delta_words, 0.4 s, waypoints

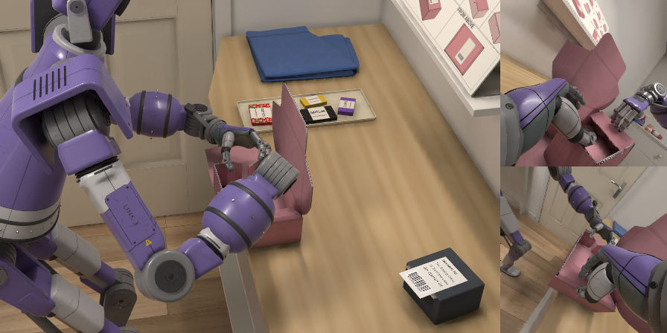R 18 1179 1341, 1 100 0, -20 0 98, 19, tips 16 34 123, 22 67 126, 4 68 125, -13 68 122. L -7 1185 1542, 14 18 -97, -96 28 -8, 59, tips 15 -10 124, 22 -85 125, 4 -84 126, -13 -84 122. Base. Camera 2023, 0 61 79, 100 0 0

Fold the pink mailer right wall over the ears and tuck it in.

R right 1 up 1 near 15 cw 1 open 7t499493501i499500499m500500501r500501499 L left 1 down 9 near 1 tipnear 1 tipleft 1 open 5t492505499i500499500m500500500r496501500 B500500500
